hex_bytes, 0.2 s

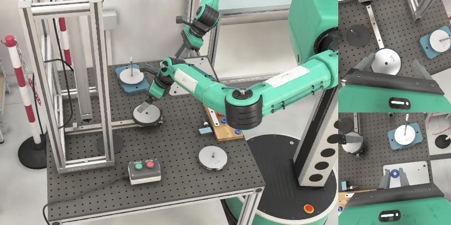R 85 1077 1389, -48 87 -14, -27 0 96, 25. L -45 1122 1176, -49 86 13, 26 -1 97, 110. Base. Camera 1231, 3 71 70, 100 -4 0

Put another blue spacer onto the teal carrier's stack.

A1290E8527DB802840D7D75C73383B8057FA7EC000800800800
